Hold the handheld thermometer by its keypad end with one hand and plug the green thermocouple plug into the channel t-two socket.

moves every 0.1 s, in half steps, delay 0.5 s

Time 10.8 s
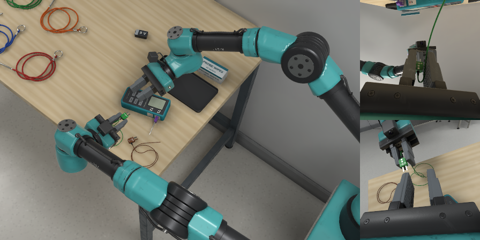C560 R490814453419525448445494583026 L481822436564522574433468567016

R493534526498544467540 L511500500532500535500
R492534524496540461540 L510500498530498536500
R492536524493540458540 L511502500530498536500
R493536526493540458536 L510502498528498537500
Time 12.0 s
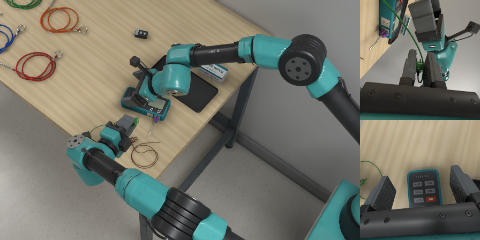C560 R485832469431568526531496595094 L488822436549510586489402518016

hold
R495524504
R489548506502502499500
R491552503
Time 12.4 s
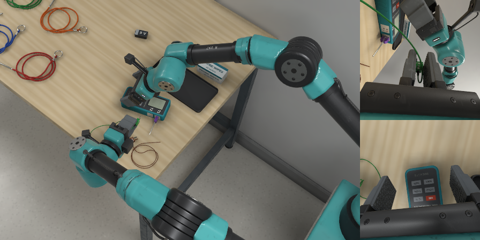C560 R485834470438576521533500595094 L489822436547510588500401511016

R494540502501500502496
R497528503501500502500
R498520501
hold
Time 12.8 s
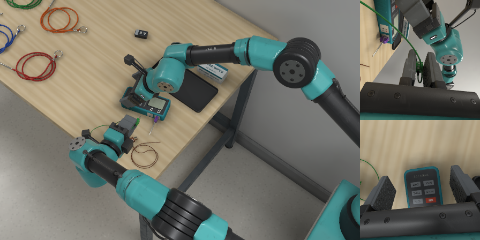C560 R484838470438576521533500594094 L488822436547509588500401510016

hold
hold
R500500500500500500460
R500500500500500500460
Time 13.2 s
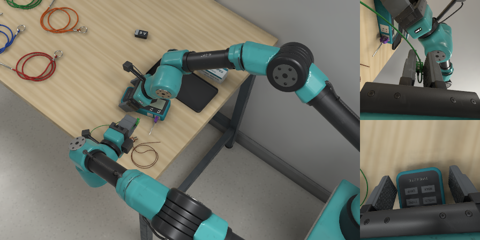C560 R483845471438575522533500594090 L489822436547509588500401510016

R500500500500500500460
R500500500500500500460
R500500500500500500460
R500500500500500500490
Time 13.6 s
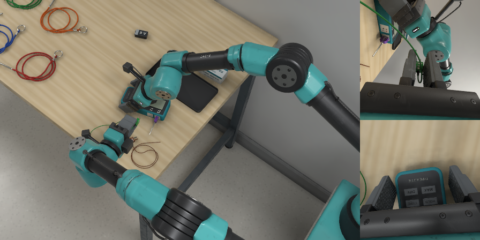C560 R483846471438575522533500594090 L488822436547509588500401510016

R500500500500500500490
R500500500500500500490
hold
hold
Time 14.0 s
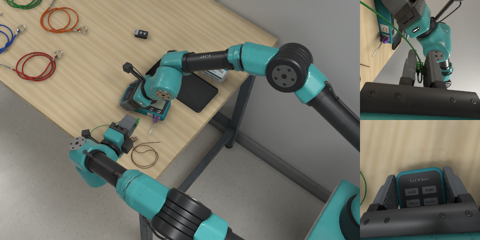C560 R483846471438575522533500594072 L488822436547509588500401510016

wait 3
R500486500
R500468500
R502448499497504499500
R506440498495506498500 L503502503
R512432498491512499500 L511502519
R518438496487518498500 L520504537501500502500
R516452496487518498500 L525504544
R512468498491514499500 L523504540
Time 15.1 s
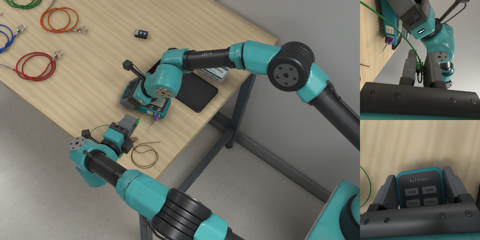C560 R483842471438575522534500594072 L488822436547509588500401510016

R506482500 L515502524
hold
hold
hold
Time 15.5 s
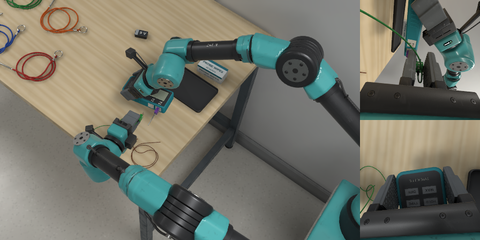C560 R485828470441577523543507590072 L492823441547509588501401510016

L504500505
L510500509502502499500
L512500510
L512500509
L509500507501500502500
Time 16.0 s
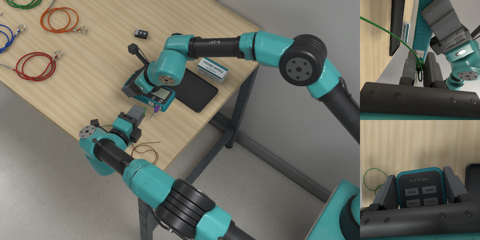C560 R486825470442578523547509588072 L494823445547509588501401510016

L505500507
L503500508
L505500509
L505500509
